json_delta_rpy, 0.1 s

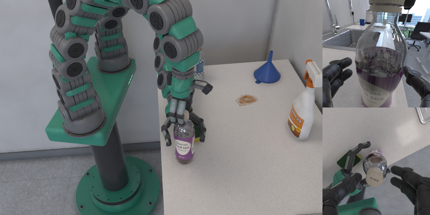R 497 -401 215, 0 0 -100, -24 -97 0, 52, tips 0 -35 145, 12 34 146, -12 34 146. L 502 -402 107, 33 -91 -26, -94 -35 0, 92, tips 0 57 145, 12 -52 147, -12 -52 147. Camera 597 -1087 861, -18 73 -66, 98 18 -6

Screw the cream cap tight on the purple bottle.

{"left": {"grip": 0.72}}
